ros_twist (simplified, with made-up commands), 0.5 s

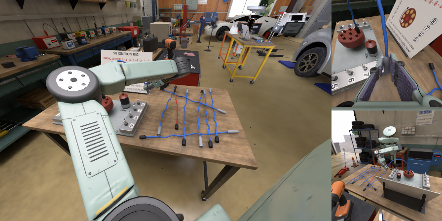R 787 -225 1022, 70 39 -60, 49 -87 1, 16. Base. Head -29 41. Camera 229 -40 1351, 66 -36 -66, -48 -88 0

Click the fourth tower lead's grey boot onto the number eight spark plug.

twist: {linear: {x: 0.034, y: 0.109, z: -0.002}, angular: {x: 0.25, y: -0.66, z: -0.60}}
gripper: {position: 0.000}
cmd_vel: {linear: {x: 0.000, y: 0.000}, angular: {z: 0.000}}
head: {pan: 0.00, tilt: 0.00}
